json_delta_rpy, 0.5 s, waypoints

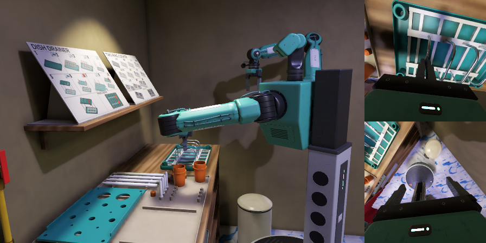R 399 -179 424, 0 0 -100, 0 -100 0, 110. L 573 258 98, 0 1 -100, 60 -80 0, 4. Base. Camera -530 1232 546, 74 -64 -19, -66 -75 -4

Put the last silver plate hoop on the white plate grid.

{"right": {"position": {"x": -0.4, "y": -0.1, "z": 0.3}}, "left": {"position": {"x": -0.5, "y": 0.5, "z": 0.0}, "rotation": {"roll": 0.0, "pitch": -0.1, "yaw": 0.0}, "grip": 0.18}}
